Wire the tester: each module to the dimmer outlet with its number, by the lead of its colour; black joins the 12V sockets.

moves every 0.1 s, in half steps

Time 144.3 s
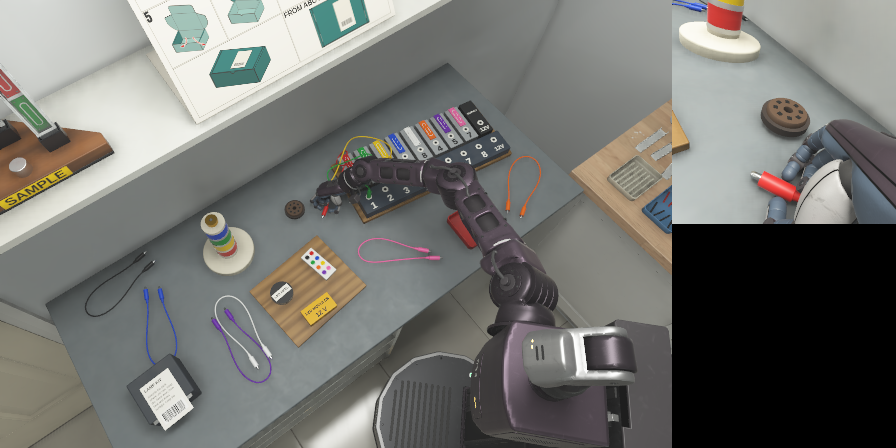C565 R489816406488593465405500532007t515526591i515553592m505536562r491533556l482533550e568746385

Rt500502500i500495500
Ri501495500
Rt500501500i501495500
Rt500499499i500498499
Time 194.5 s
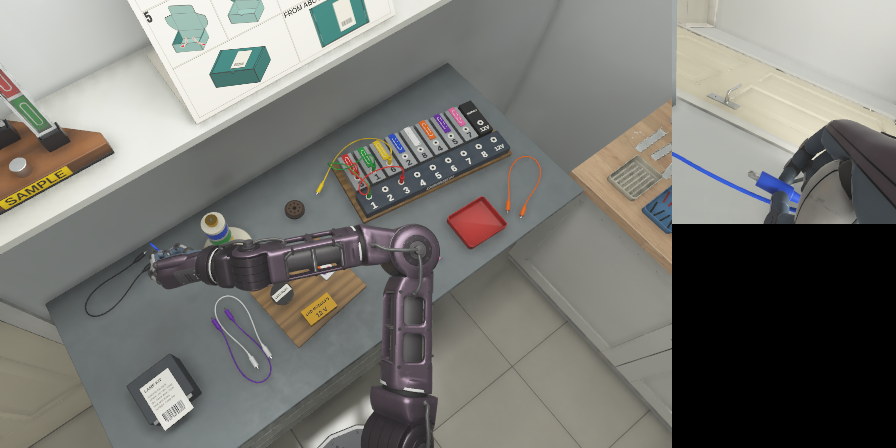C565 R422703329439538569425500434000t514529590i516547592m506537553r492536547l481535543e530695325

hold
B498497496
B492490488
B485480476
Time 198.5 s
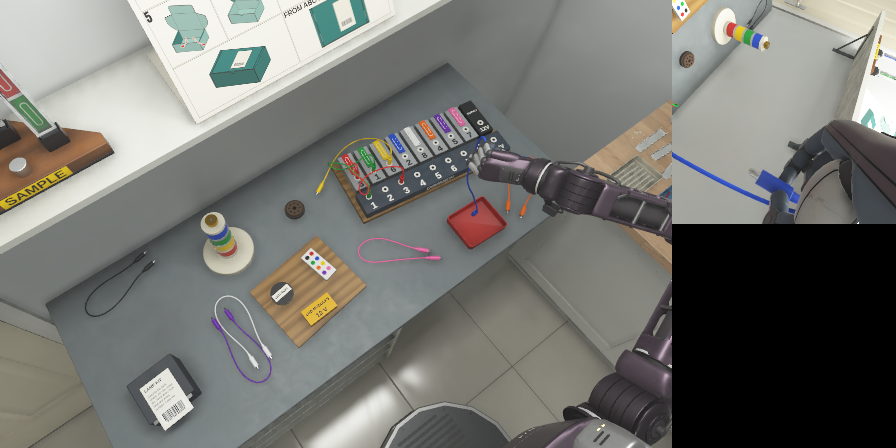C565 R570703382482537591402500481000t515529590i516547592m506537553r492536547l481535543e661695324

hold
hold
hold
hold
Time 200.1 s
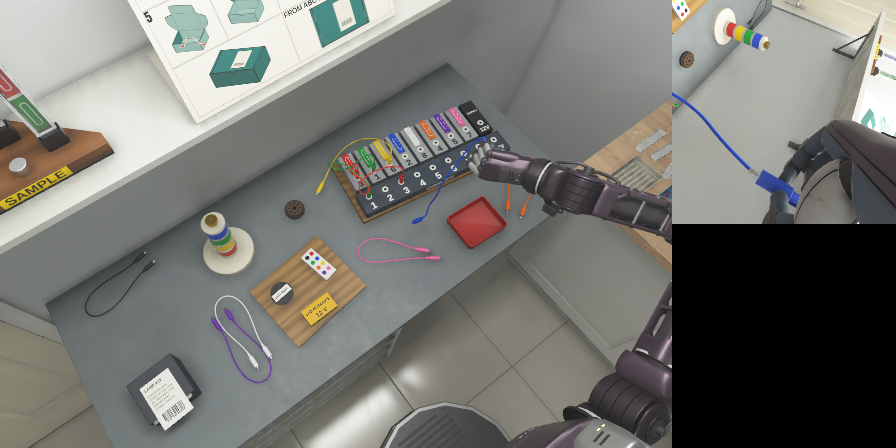C565 R570703382482537591402500481000t515529590i516547592m506537553r492536547l481535543e661695324

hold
R494514497
R489534497
R479570496
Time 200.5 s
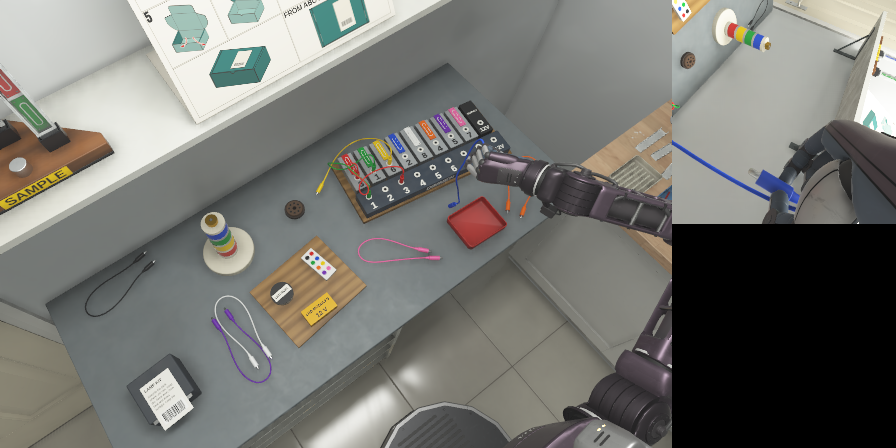C565 R569704382482537591402500481000t515529590i516547592m506537553r492536547l481535543e661696325

R470596497
R456608496
R441602502
R417580512
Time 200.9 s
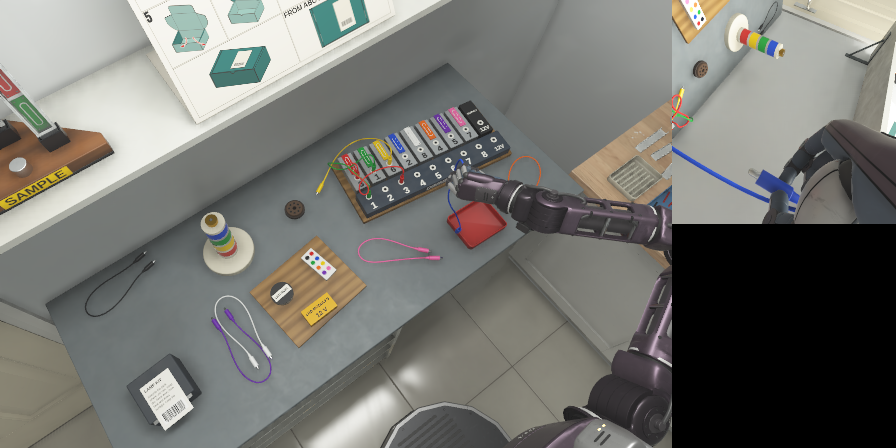C565 R562724382482537591402500481000t515529590i516547592m506537553r492536547l481535543e656702330

R398554523
R380532528e384496543
R373522532502498499500
R368516535
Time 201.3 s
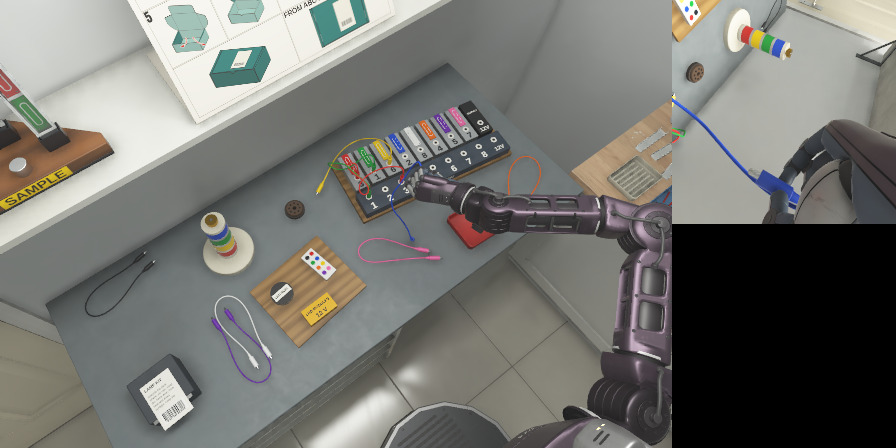C565 R541732387482538591402500481000t515529590i516547592m506537553r492536547l481535543e635703338

R370516534
R370514534
R370516534
R374514534
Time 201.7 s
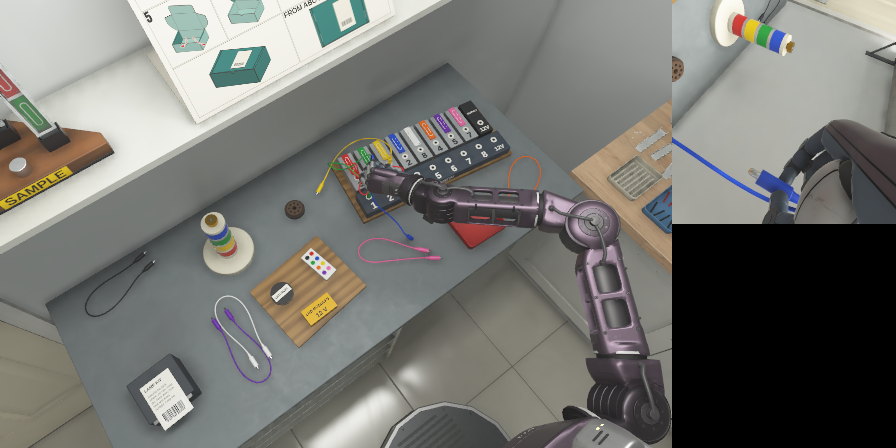C565 R517736394482538591402500480000t515529590i516547592m506537553r492536547l481535543e609705340

R384512531500500500500
R409508523
R439500515
R472496507
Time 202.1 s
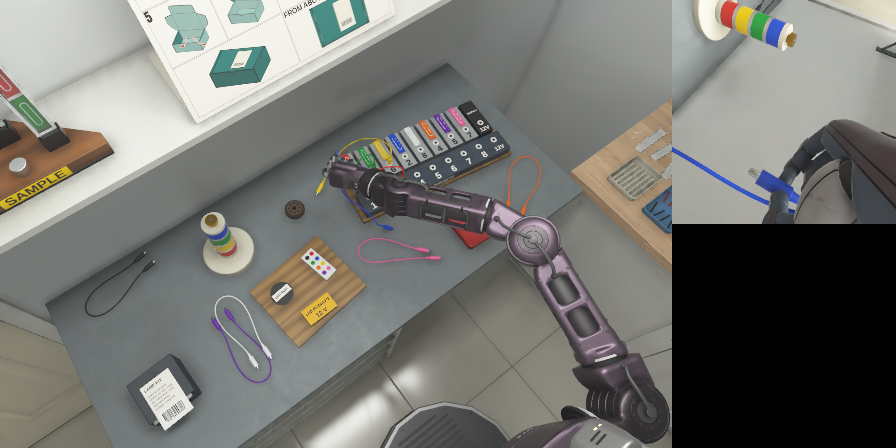C565 R500739399482539590402501480000t515529590i516547592m506537553r492536547l481535543e587708334

hold
hold
R501496497503500501500
hold
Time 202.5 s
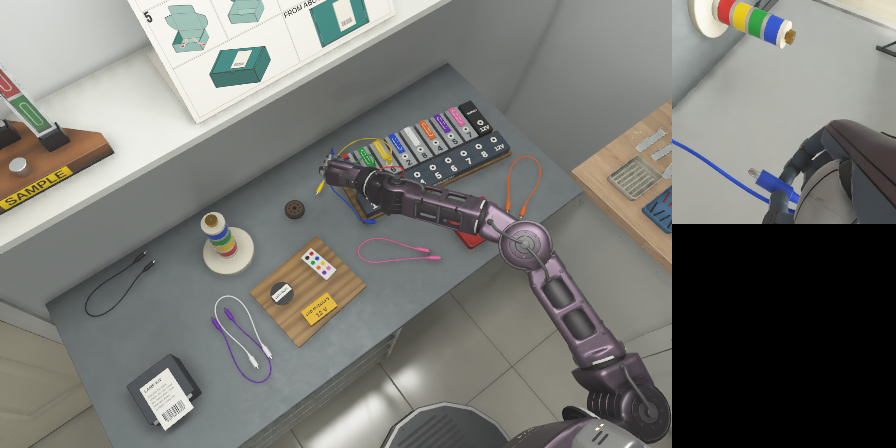C565 R498739400482538591402500480000t515529590i516547592m506537553r492536547l481535543e585708333

hold
hold
hold
R516496500500502500500
R537494504500506500500
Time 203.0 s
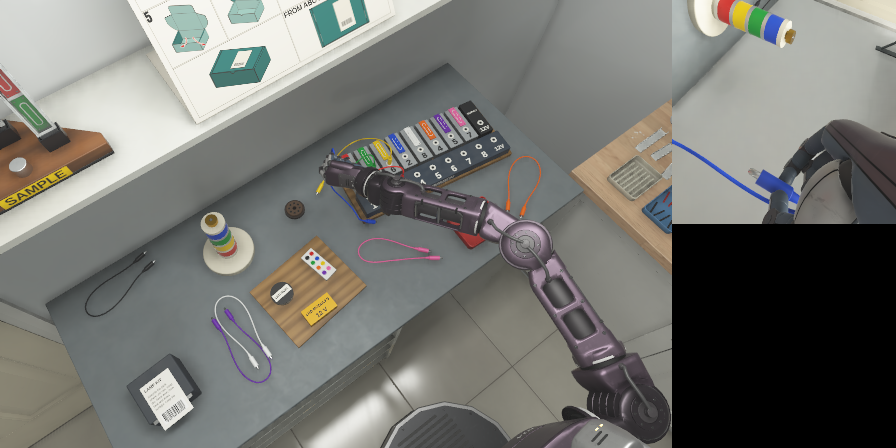C565 R497739400482537591402500480000t515529590i516547592m506537553r492536547l481535543e586708333

R574492512500510500500e572488528
R604492520500512500500
R628494525500510500500
R640498525500510500500
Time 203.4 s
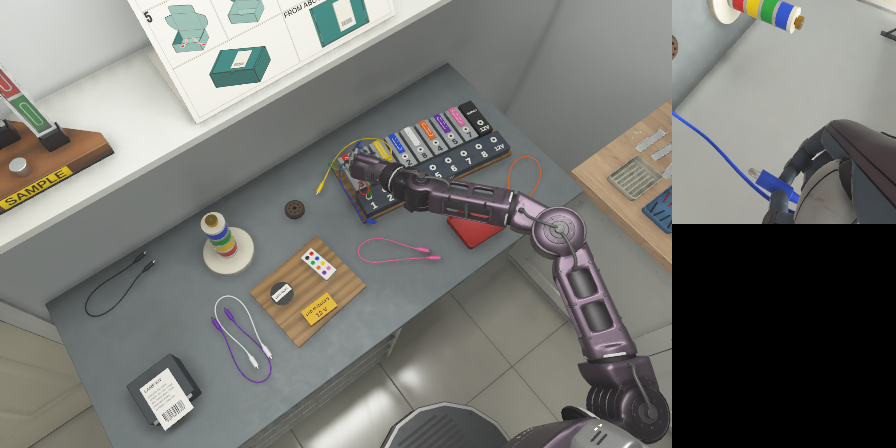C565 R515738404488537592401500487000t515529590i516547592m506537553r492536547l481535543e603706339

R642500526500508500500
R642504526500508500500
R641506527500506500500
R642508526500508500500
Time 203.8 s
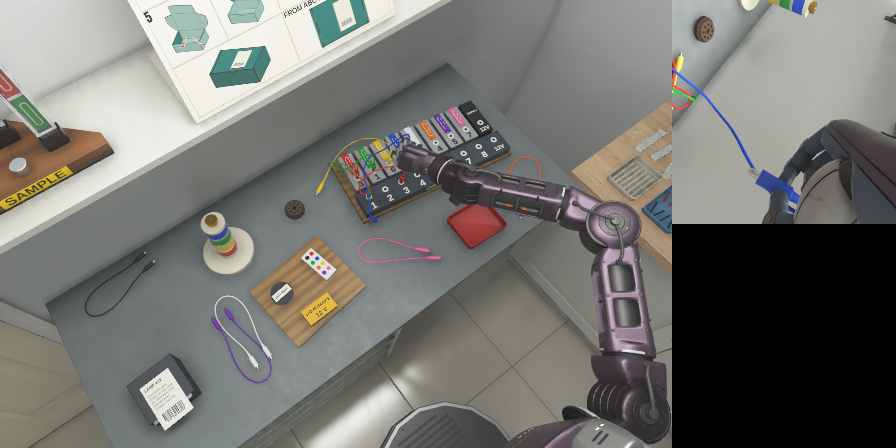C565 R543738409492537593400500492000t515529590i516547592m506537553r492536547l481535543e626708340

R641510527500508500500e605502481
R642512526499508498500
R641516527499506498500
R638520526500508500500
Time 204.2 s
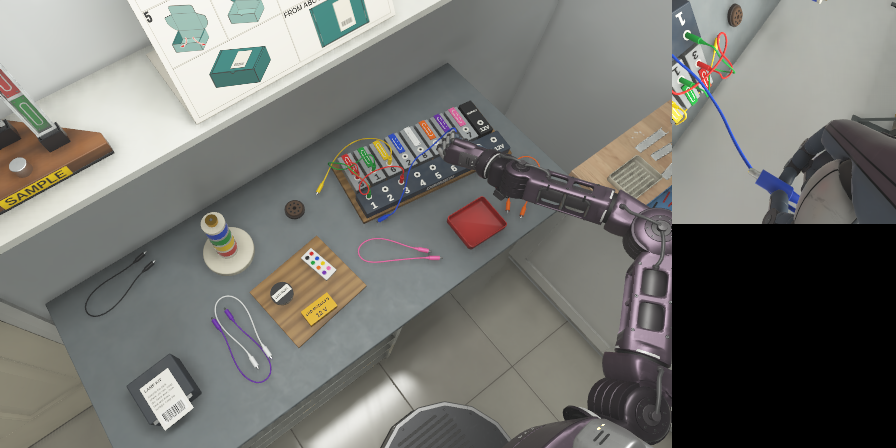C565 R569741415497537593400500496000t515529590i516547592m506537553r492536547l481535543e645708336

R639526528500508500500
R635534525500510500500
R623544523500510500500
R606554519500512500500
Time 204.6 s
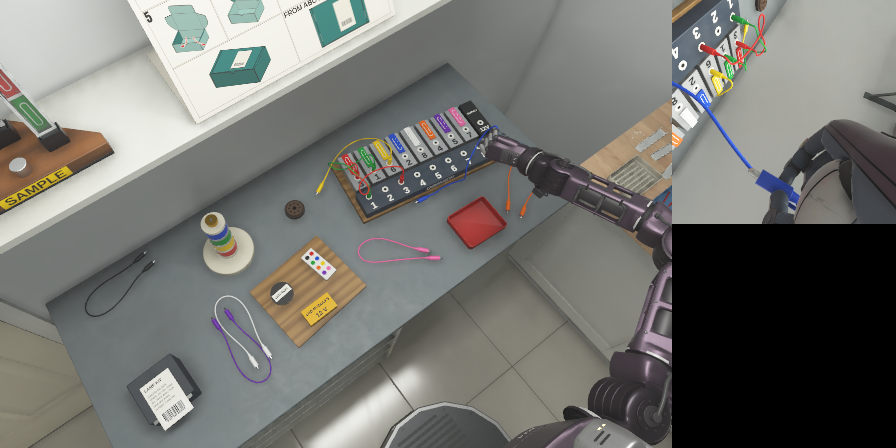C565 R595747420502537593400500502000t515529590i516547592m506537553r492536547l481535543e659712330

R575550514499510498500
R549540508
R520520502502504499500
hold
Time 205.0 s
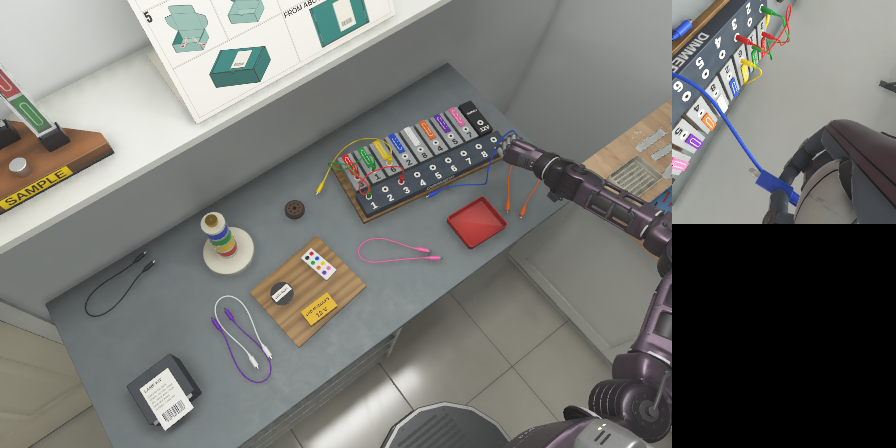C565 R606755422506538592400500507000t515529590i516547592m506537553r492536547l481535543e662718328

hold
R499498498500500500500
hold
hold
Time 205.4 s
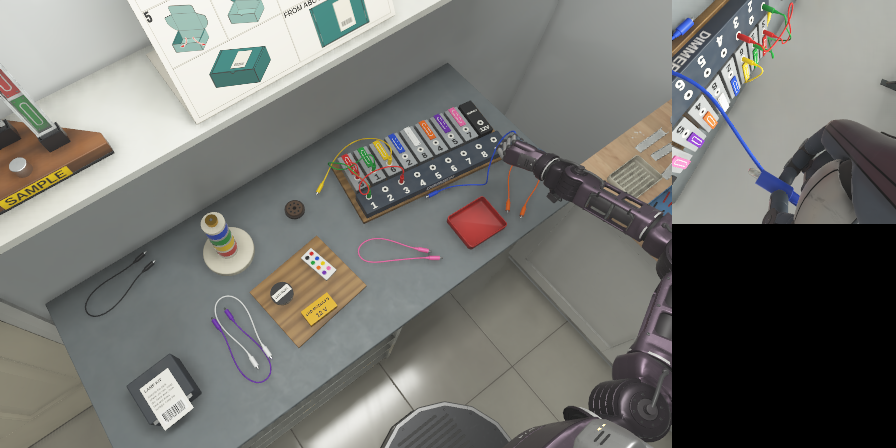C565 R607755422507537593400500507000t515529590i516547592m506537553r492536547l481535543e662718328

hold
hold
R498498497
R495498496
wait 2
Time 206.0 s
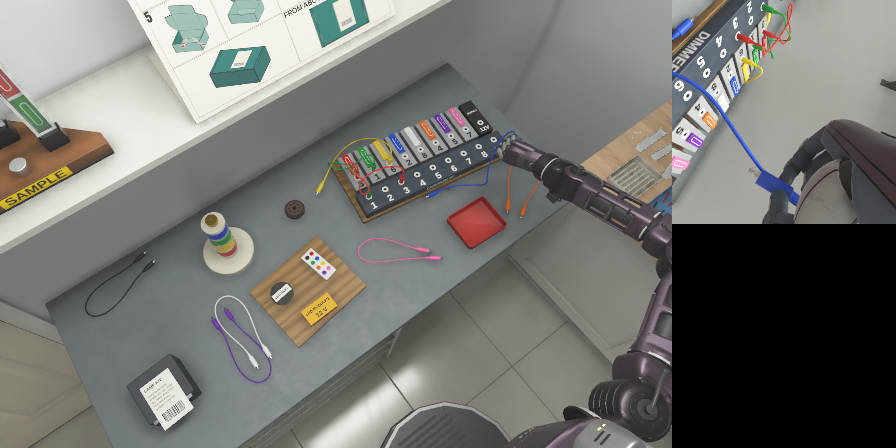C565 R606755422507537593400500507000t515529590i516547592m506537553r492536547l481535543e662718328

hold
B501500501
B507497510
B518492527
R497502502 B531486546
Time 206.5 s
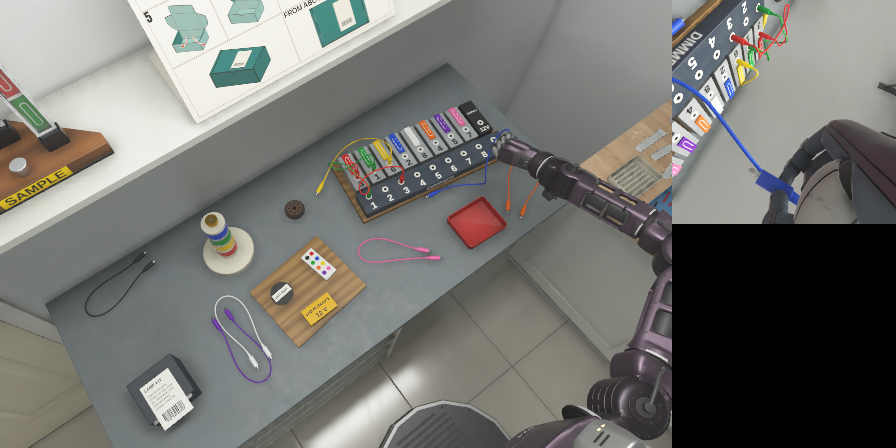C565 R600754424504537593400500504000t515529590i516547592m506537553r492536547l481535543e659718333

B541483559
B545481564
B544482562
B536485551
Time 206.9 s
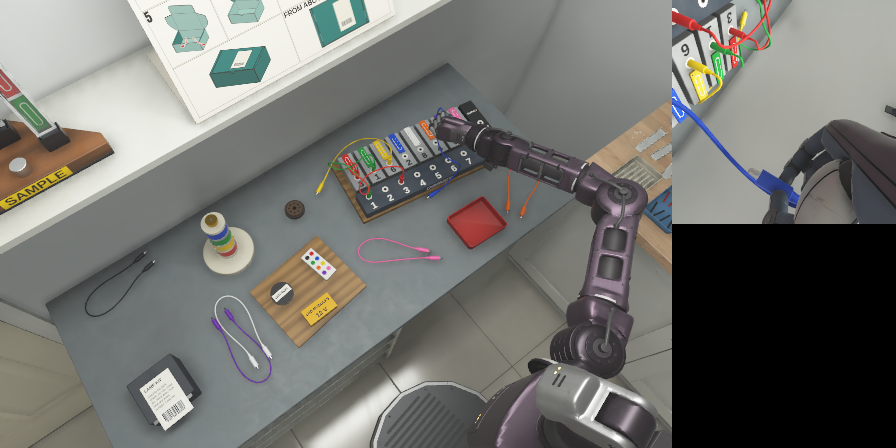C565 R560756443488538592401500487000t515529590i516547592m506537553r492536547l481535543e635718360

Rt503523484i505478481 B524490536
B510495517
hold
hold
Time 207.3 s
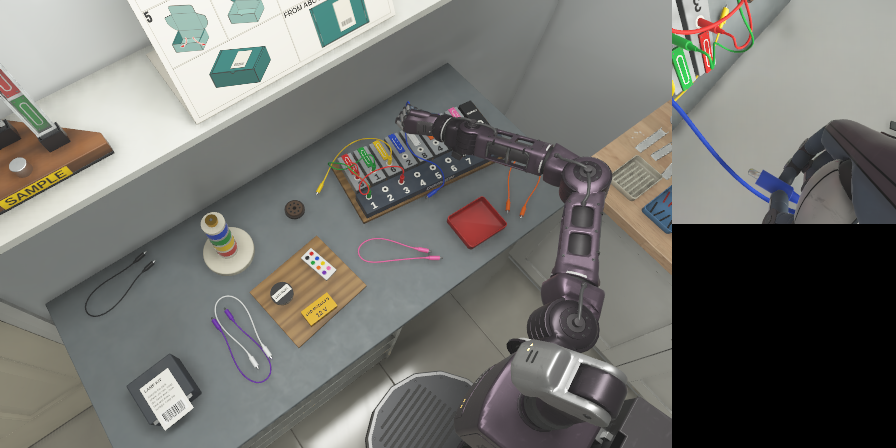C565 R545755446482537591402500480000t515529590i516547592m506537553r492536547l481535543e625718369

hold
hold
hold
hold
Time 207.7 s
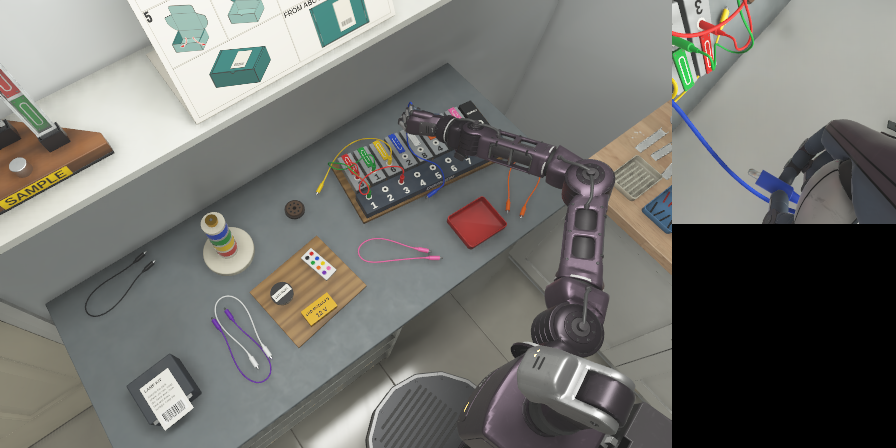C565 R546755445482537591402500481000t515529590i516547592m506537553r492536547l481535543e625719369

hold
hold
hold
hold
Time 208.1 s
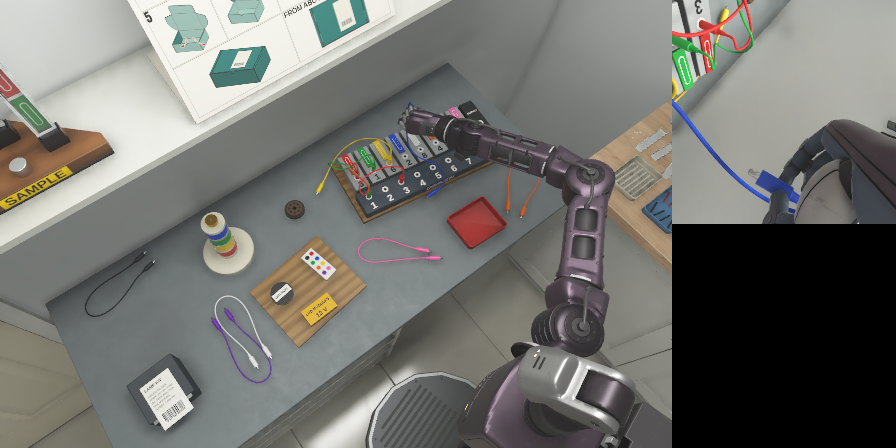C565 R546755445482537591402500481000t515529590i516547592m506537553r492536547l481535543e625718369

R501512497
R502530499
R502560499
R502584499
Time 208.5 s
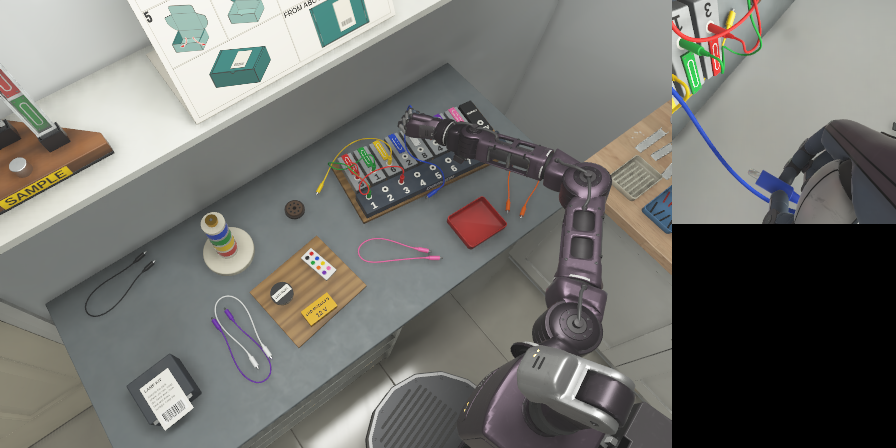C565 R546760446482537591402500481000t515529590i516547592m506537553r492536547l481535543e625723369

R502604499500498500500
R504618502
R505618504
R505604501
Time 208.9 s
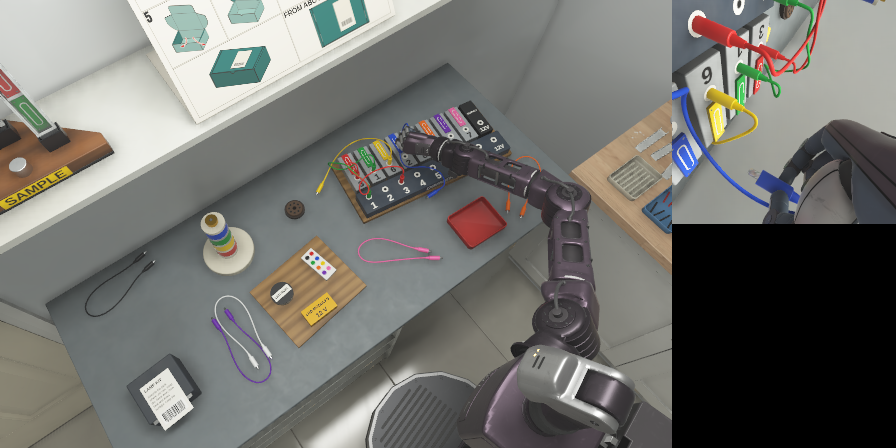C565 R546781446481537591402500479000t515529590i516547592m506537553r492536547l481535543e621741367

R504578500
R503548498
R501524497
R500508496
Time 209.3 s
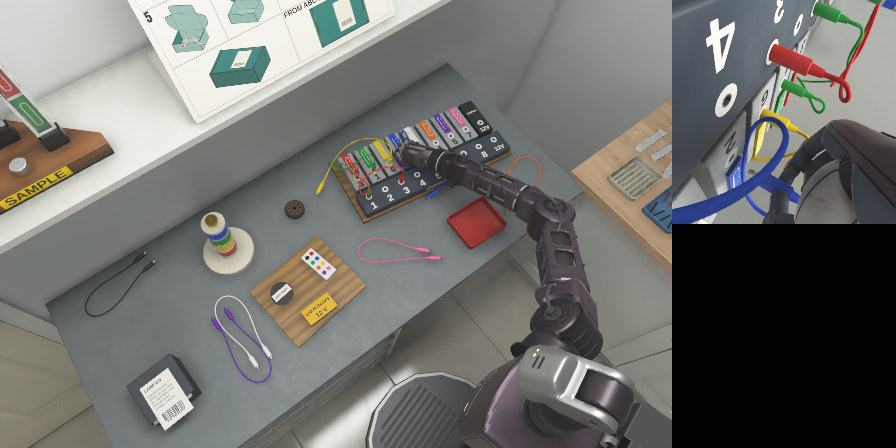C565 R547793447481537591402500480000t515529590i516547592m506537553r492536547l481535543e617750364

R498502497500502500500
R499498498
hold
R499498498
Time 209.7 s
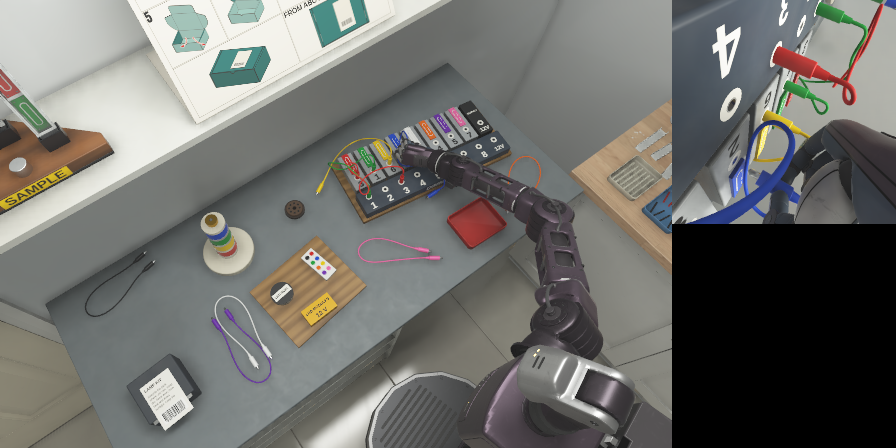C565 R547793447482537591402500480000t515529590i516547592m506537553r492536547l481535543e617750364

R498504497
R497510495
R497514495
R497514495
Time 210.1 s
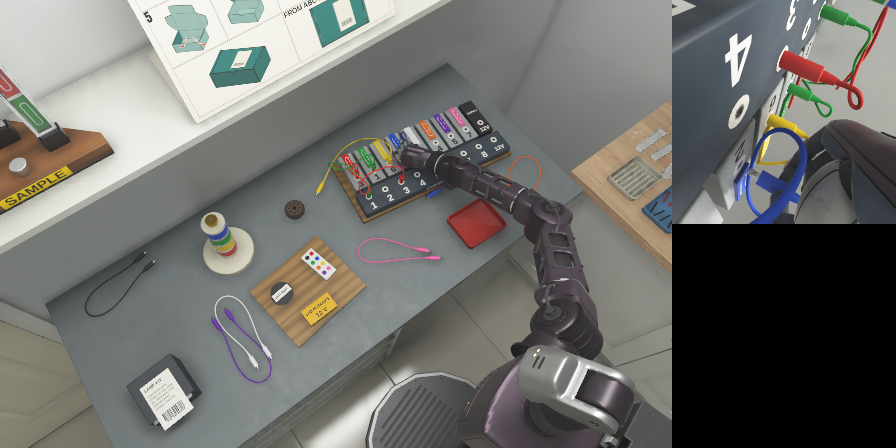C565 R547795446482538591402500480000t515529590i516547592m506537553r492536547l481535543e616752364

R498510497
R499508498
R499506498t504525483i506477481
R499504498
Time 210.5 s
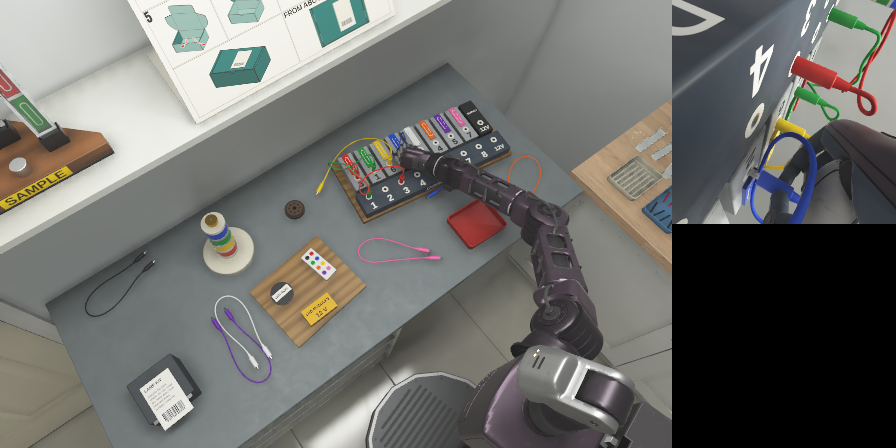C565 R546797446482537591402500480000t515529590i516547592m506537553r492536547l481535543e615753363

hold
hold
R504504495
R505508493
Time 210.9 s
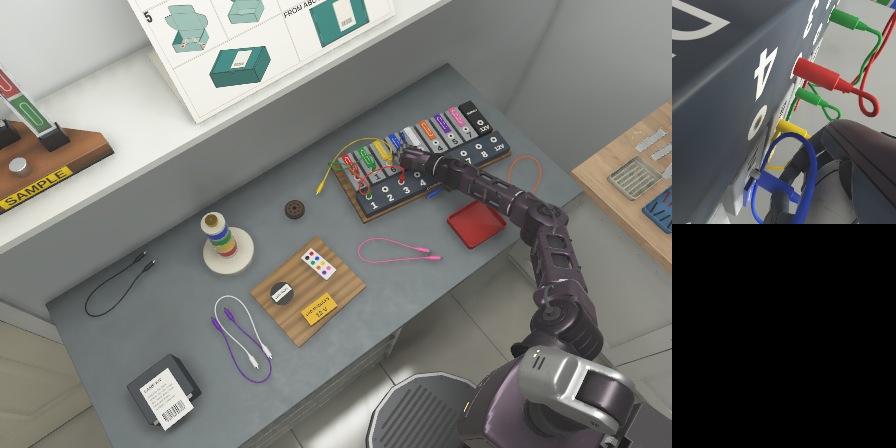C565 R546797446482537591402500480000t515530590i515547592m506537553r492536547l481535543e615754363

R506512494
R504514495
R506518499
R506520499
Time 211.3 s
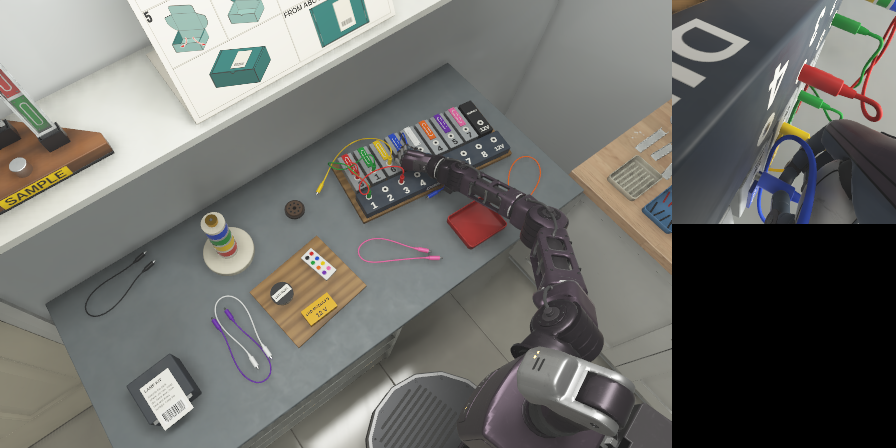C565 R547798446481537591402499480000t514530590i515547592m506537553r492536547l481535543e615755363

R507524500
R507520500
R508520502t505524482i506475479
R506518503
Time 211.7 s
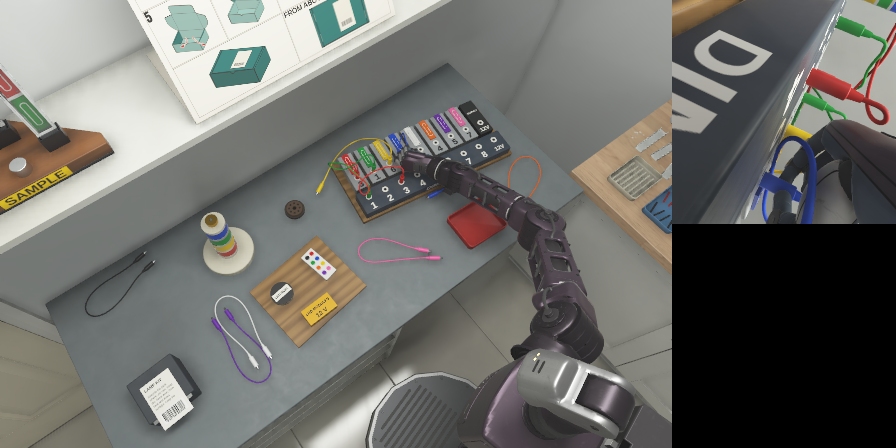C565 R547800446481537591402499480000t513531590i515548592m506537553r492536547l481535543e614756362

R504512502
R503506501t506523483i506475480
R500500500t504517489i504481486m500500502r500499501l500500501
R500496500t502503497i501495495m500499506r500499503l501498504
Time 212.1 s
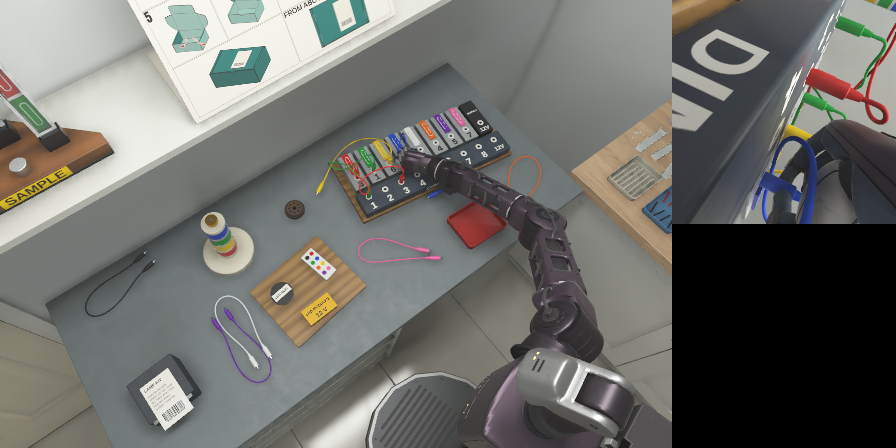C565 R547800446481537591402499480000t513531590i515549592m506537553r492536547l481535543e615756362

R500494500t501493501i499506499m500499507r500498507
R500494500t500491502i499508500l500499503
R499486498t500490502i499508500m499500504
R498480497t500495500r500500502l500500501
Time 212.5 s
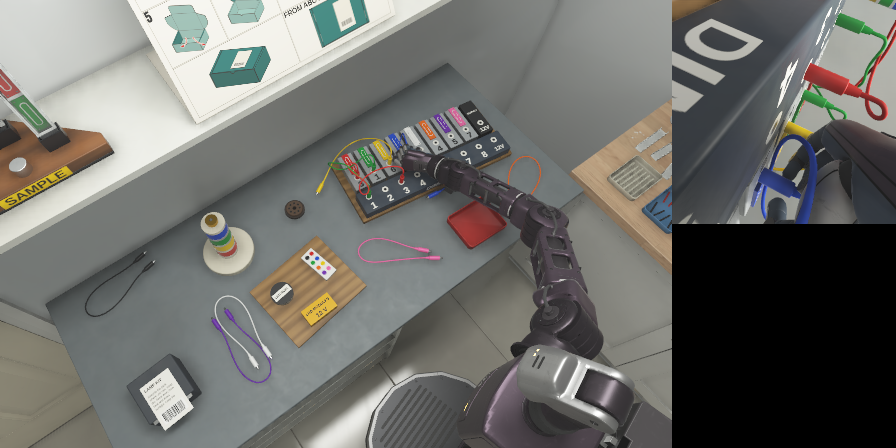C565 R548799446482538591402500481011t514523591i514556591m505536561r492534554l482534547e615755363

R498472497t500499499i500501500m500500502l500500501
R499472498t500501499i500499500r500500501l500500501
R499478498l500500501
Rl501499502
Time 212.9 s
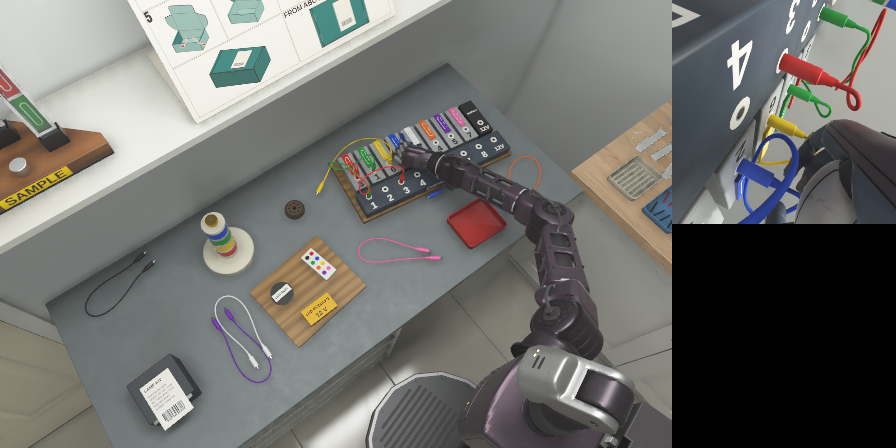C565 R547794446482537591402500481013t514522590i514557591m505536563r492534555l481534548e617751364

hold
hold
R503488482
R507476468
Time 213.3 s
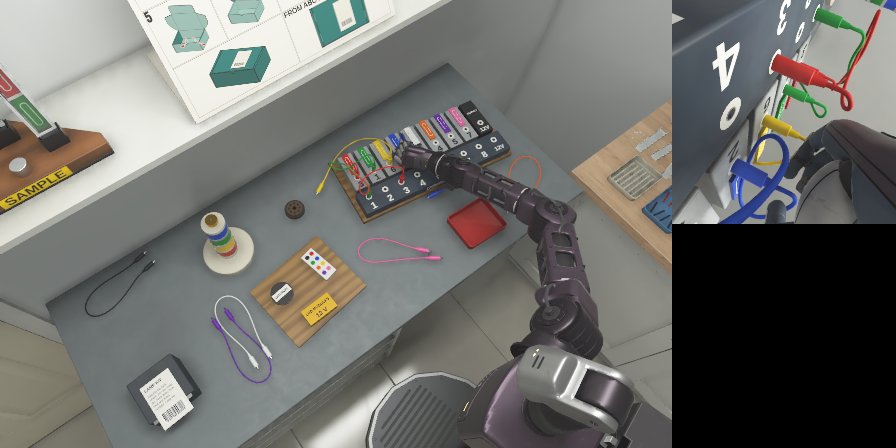C565 R547793445482538591402500480012t514522590i514557591m505536563r492534555l482533550e618751364

R508456458
R506440459t500498500i500502500
R502436471495500499500
R500442479487500498500
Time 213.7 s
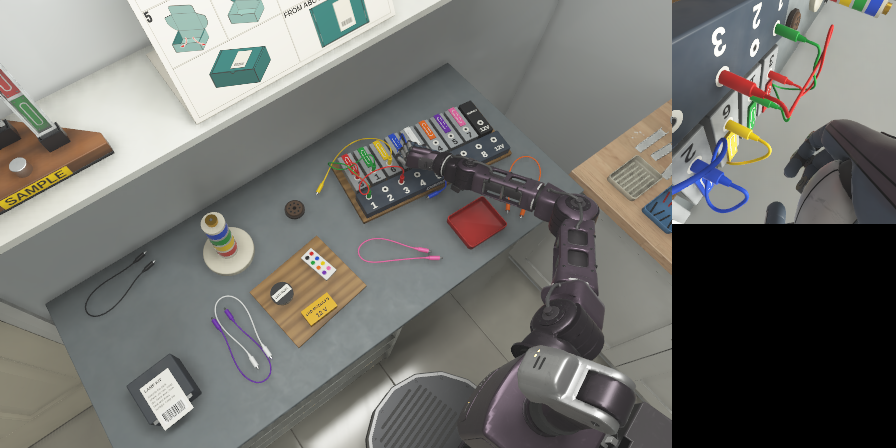C565 R549784438482538591402500480014t514521590i514558591m505536563r492534555l482533550e627744364

R498446485480500498500
R501448481476500495500
R502448480474502495500e505414513
R506448478474504495500e507432508
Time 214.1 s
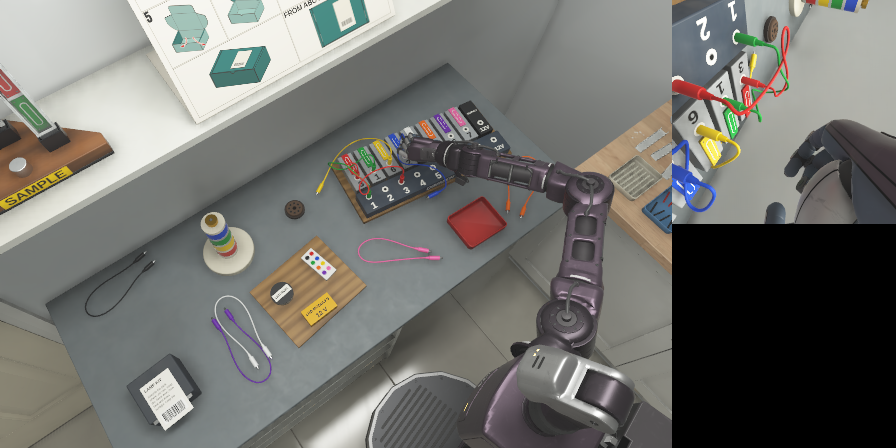C565 R549773435484553584402500481015t514520590i514559591m505536563r492534555l482533550e629728367

R504450467466504494500e511444503
R501448451457502493500e515456498
R499454438447502492500
R496468438441502490500
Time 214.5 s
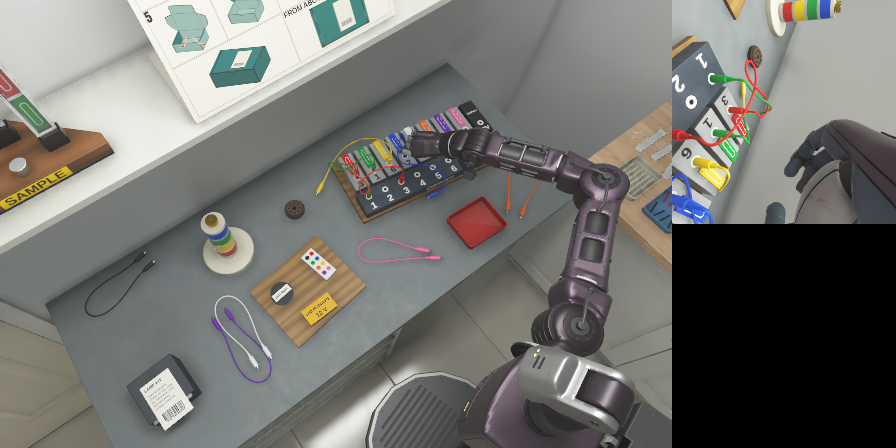C565 R550765426489575566401500484015t514520590i514559591m505536563r492534555l482533550e631719367

R496482449446502490500
R495494468458502492500
R496500481472500496500
hold
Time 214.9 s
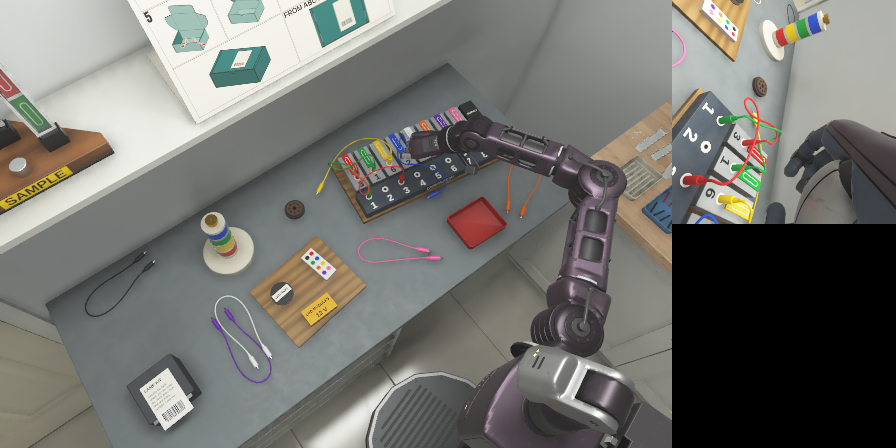C565 R549765420493589545401500484015t514520590i514559591m505536563r492534555l482533550e629717368

hold
hold
B500498500
B500491500
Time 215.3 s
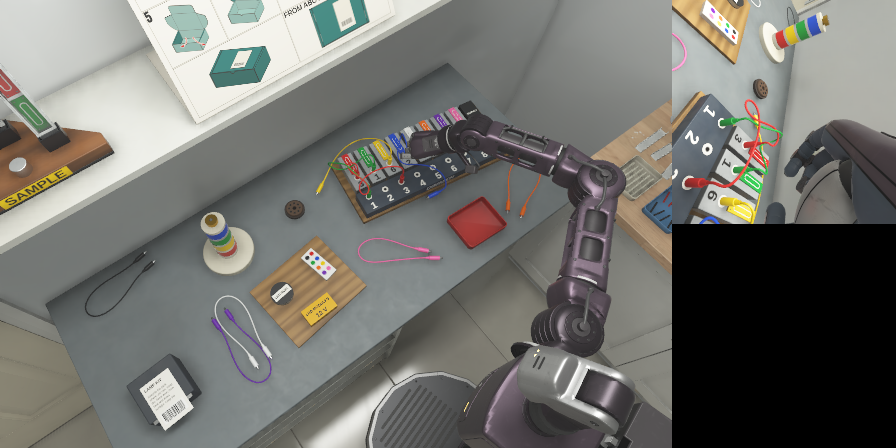C565 R549765420493589544401500484015t514520590i514559591m505536563r492534555l482533550e628717368

B501478500
B501466500
B501456500
B501451500
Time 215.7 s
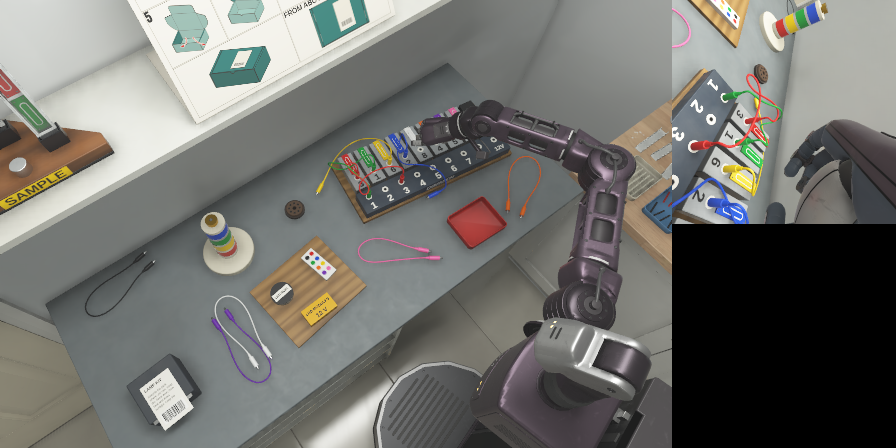C565 R559765432493589545401500484015t514520590i514559591m505536563r492534555l482533550e636717378

B502449500
B502452500
B502460500
B501471500
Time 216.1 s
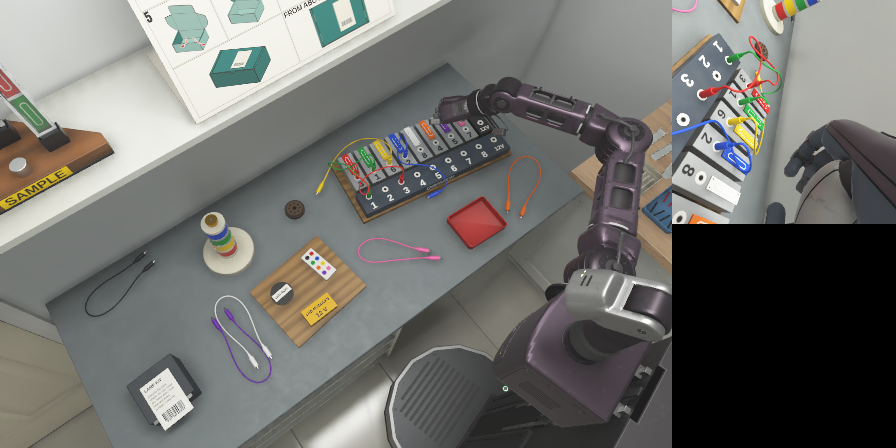C565 R569765446493589544401500484015t514520590i514559591m505536563r492534555l482533550e648717393

B500484500
hold
hold
hold
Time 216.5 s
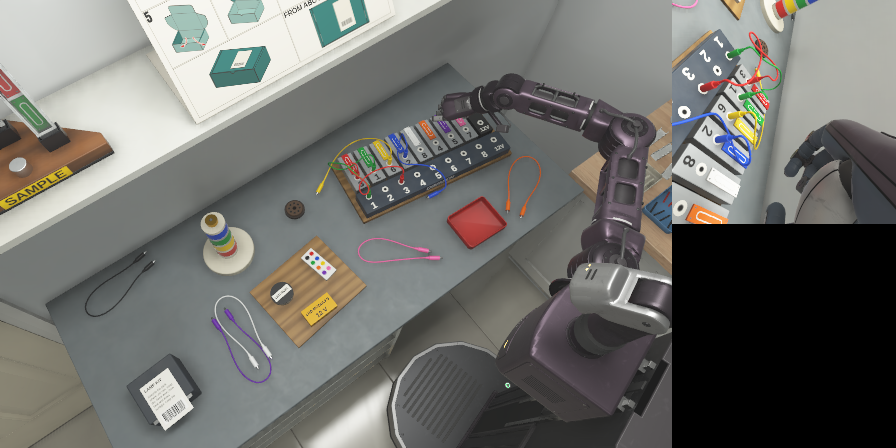C565 R571765447493589545401500484015t514520590i514559591m505536563r492534555l482533550e650717396

hold
hold
hold
hold
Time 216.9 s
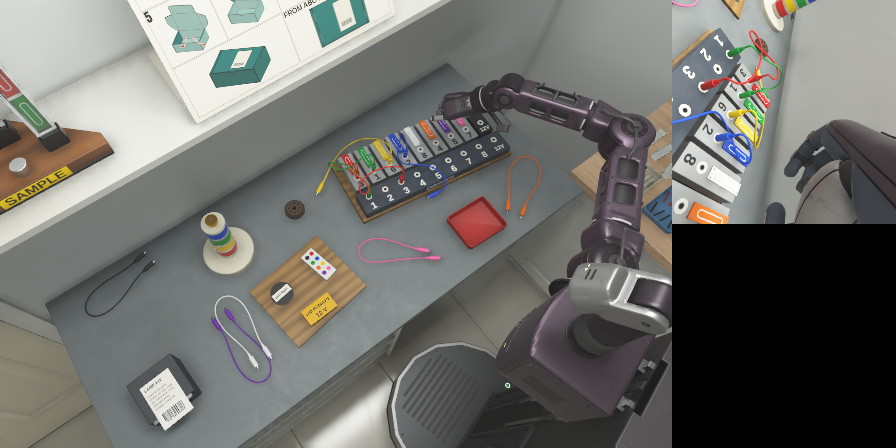C565 R571765448493589544401500484015t514520590i514559591m505536563r492534555l482533550e650717396

hold
R499496494492500498500
R498496489482502497500
R499498475465502495500
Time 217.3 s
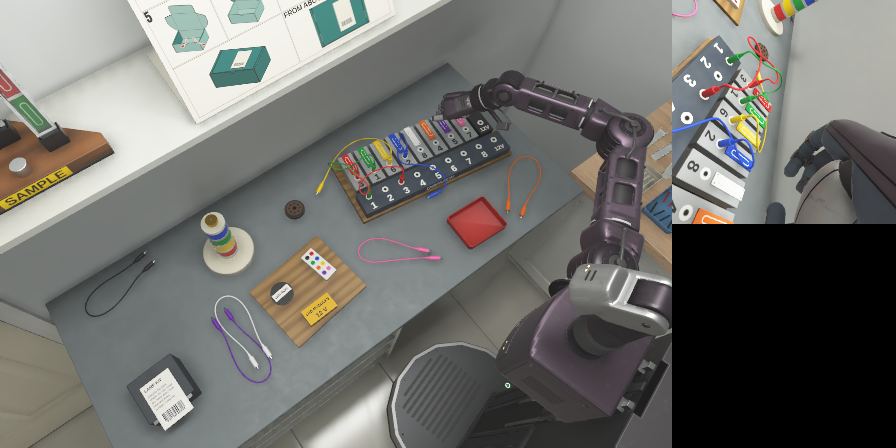C565 R571765447494592538401500485015t514520590i514559591m505536563r492534555l482533550e649717396

R499504459449504493500
R498526441438504490500
R496552433436504489500
R497586439438504492500
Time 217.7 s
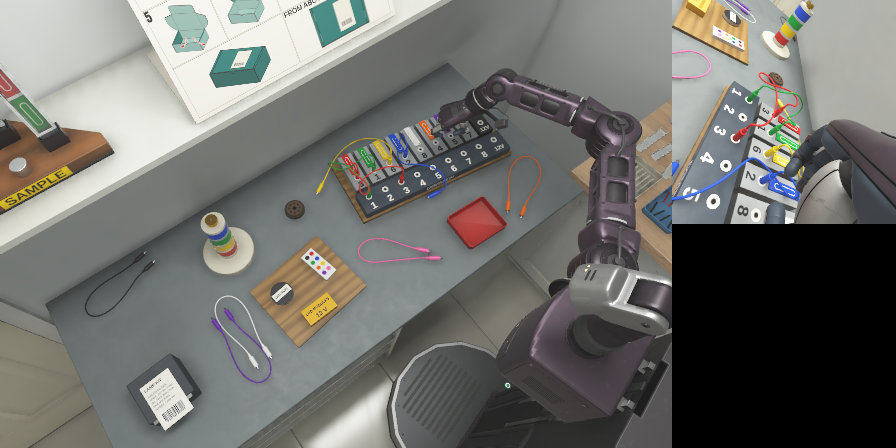C565 R571771435500600500401500487015t514520590i514559591m505536563r492534555l482533550e644718398

R498604453443504494500
R499594470458504495500
R500570484475502496500
R500536493490500499500
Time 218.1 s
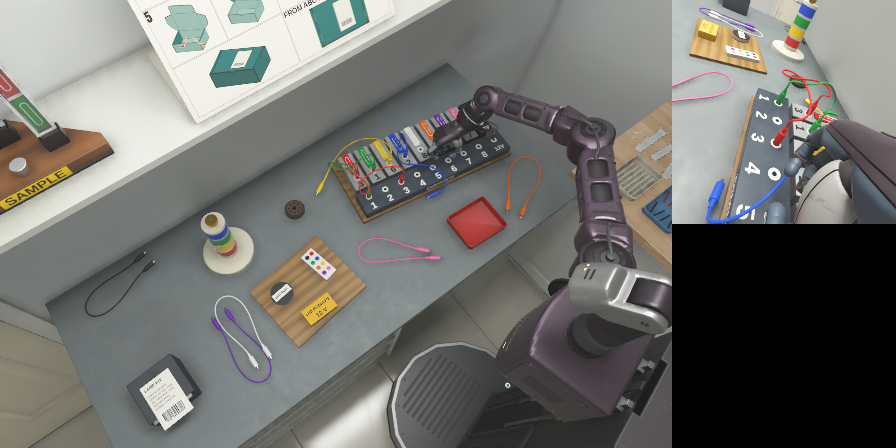C565 R571788430503597475401500489015t514520590i514559591m505536563r492534555l482533550e636726400

hold
R500500496500500500500
hold
hold
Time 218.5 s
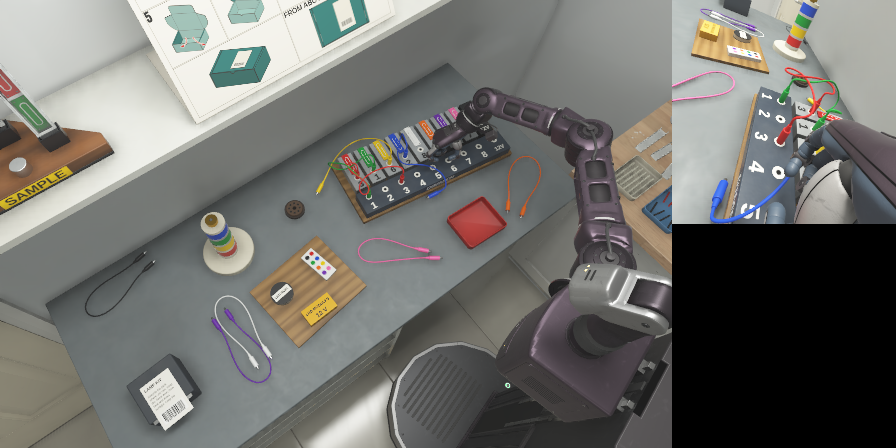C565 R571788430503597474401500489015t514520590i514559591m505536563r492534555l482533550e635727400

R500512496500494500500
R502526492500486500500e479508503
R504546486500476500500
R503558485500472500500
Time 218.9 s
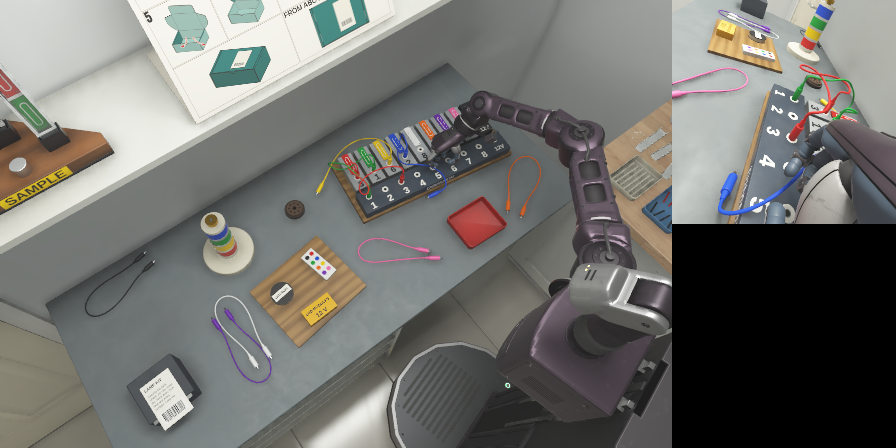C565 R572794428505597475402500479015t514520590i514559591m505536563r492534555l482533550e632728400

R501558486500476500500
R501550490500484500500
R500534493
R501522495
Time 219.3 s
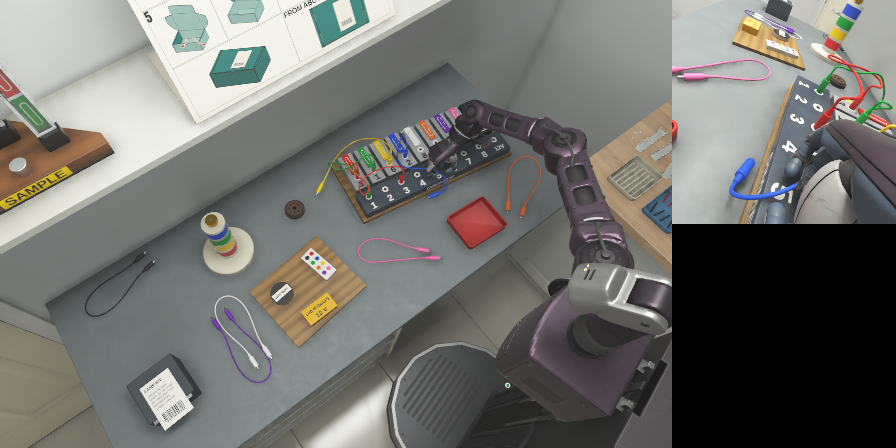C565 R572803427508596475405500470015t514520590i514559591m505536563r492534555l482533550e626734400

R500510496
R499504498502500499500
hold
Rt500505500i500495500
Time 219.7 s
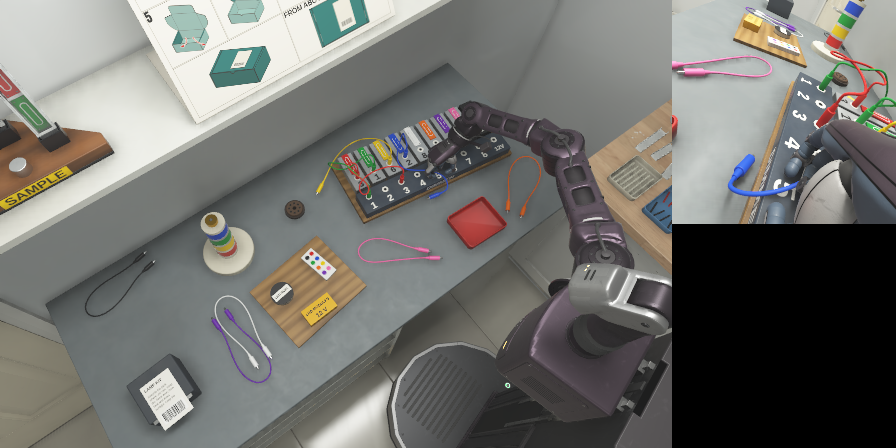C565 R572804427508597475405500470015t514520590i514559591m505536563r492534555l482533550e626735400

R501498497
Ri500495500
Ri500495500
Ri500495500
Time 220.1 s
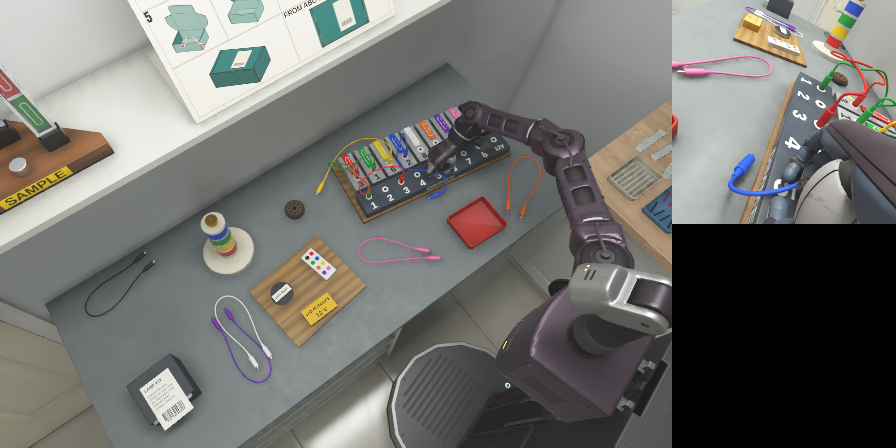C565 R572804427508597476405500470007t514525590i515552592m505536563r492534555l482533550e626735400

Rt500501500i500495500
Rt501503500i501495500
Ri501495500
Rt500503500i500495500
